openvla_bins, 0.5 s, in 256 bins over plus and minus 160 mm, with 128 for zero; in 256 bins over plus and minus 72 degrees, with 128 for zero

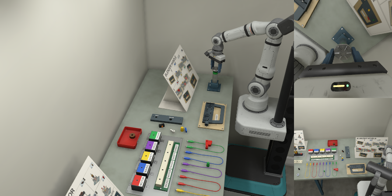R 473 -199 2116, 6 81 59, -55 -47 69, 55. Base. Camera 1269, -5 -80 -59

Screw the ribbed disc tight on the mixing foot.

128 128 129 132 198 178 105 128 128 128
